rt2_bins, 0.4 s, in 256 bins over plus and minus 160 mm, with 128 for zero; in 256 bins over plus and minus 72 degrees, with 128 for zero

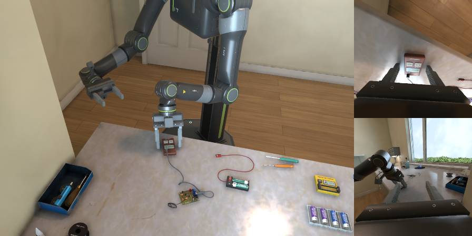R 557 142 130, -12 99 -1, 99 12 0, 68. L 432 368 17, 18 41 -90, -91 41 0, 71. Camera 820 1009 754, -43 -65 -63, -85 53 3

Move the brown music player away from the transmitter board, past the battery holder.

0 128 128 128 128 128 128 96 128 128 128 128 128 128 176
